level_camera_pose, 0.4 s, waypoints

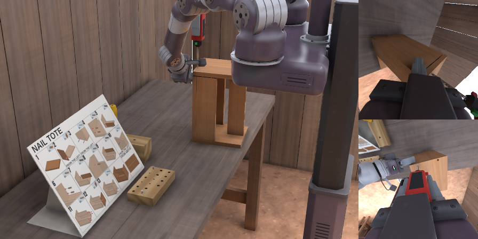R 70 463 1768, 0 100 1, 35 -1 94, 46. L 40 642 1753, 32 63 71, 19 -78 60, 0. Base. Camera 1663, 0 42 91, 100 0 0
R517616692500600501535499594046 L510660688532563571519422560000 B500500500

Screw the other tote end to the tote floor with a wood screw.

R518618692500600501537499593036 L511661688534563570519423560000
